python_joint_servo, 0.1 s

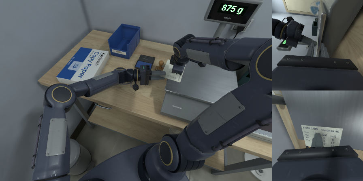R joints 16 1 -5 112 -44 44 -40, 400 -444 120, 28 -33 -90, -62 66 -43, 0. L joints -19 85 37 58 46 52 -26, 408 -360 105, -42 -91 0, 0 1 -100, 22. Torso joints 502. Camera 38 -33 607, 54 -25 -80, -42 -91 0
right.servo_j([0.271, 0.018, -0.079, 1.950, -0.771, 0.763, -0.691])
right.gripper.move(0.000)
left.servo_j([-0.331, 1.483, 0.649, 1.011, 0.798, 0.914, -0.462])
left.gripper.move(0.022)
torso.move(0.502)

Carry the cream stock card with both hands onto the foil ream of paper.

right.servo_j([0.270, 0.022, -0.079, 1.948, -0.763, 0.758, -0.696])
left.servo_j([-0.331, 1.482, 0.650, 1.015, 0.799, 0.911, -0.462])
left.gripper.move(0.000)
